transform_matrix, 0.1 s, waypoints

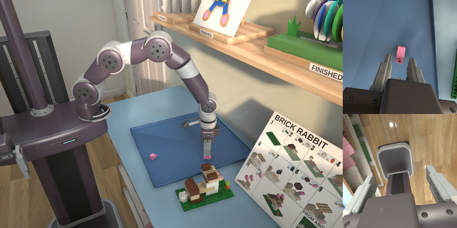R 336 -97 260, 0 0 -100, 0 -100 0, 94. L 272 573 50, 0 0 -100, 87 -50 0, 30. Base. Camera 974 114 742, -78 34 -52, 43 90 -5
right matrix: 1.000 0.000 -0.002 0.336 0.000 -1.000 -0.001 -0.097 -0.002 0.001 -1.000 0.260; gripper: 0.094
left matrix: 0.498 0.867 0.001 0.272 0.867 -0.498 -0.001 0.573 0.000 0.001 -1.000 0.050; gripper: 0.030
base: 0.000 0.000 0.000

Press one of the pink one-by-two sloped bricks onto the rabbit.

right matrix: 1.000 0.000 -0.001 0.336 0.000 -1.000 0.000 -0.097 -0.001 0.000 -1.000 0.260
left matrix: 0.501 0.865 0.000 0.272 0.865 -0.501 0.002 0.572 0.002 -0.001 -1.000 0.050
